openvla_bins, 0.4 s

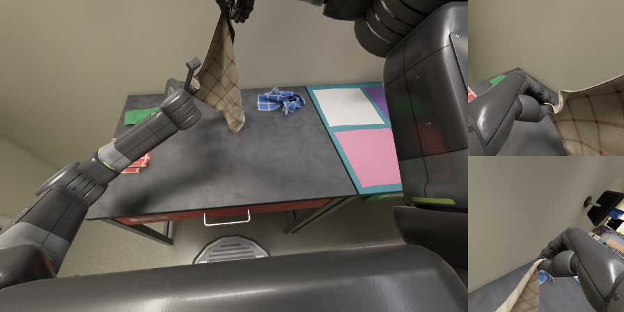R -11 -355 429, -3 3 100, 74 -67 4, 0, tips 15 41 125, 22 52 126, 4 47 125, -12 47 122, -28 49 109. L -141 -221 592, 33 -28 90, 86 47 -17, 0, tips 14 -41 124, 23 -50 126, 4 -45 125, -13 -47 122, -27 -49 109. Base. Head -5 56. Camera 1411, 0 -55 -84

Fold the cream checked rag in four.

134 133 134 119 118 92 1 128 128 128 128 128 128 128 128 128 128 128 128 128 128 128 109 121 114 107 128 166 0 128 128 128 128 128 128 128 128 128 128 128 128 128 128 128 128 128 128 128 128
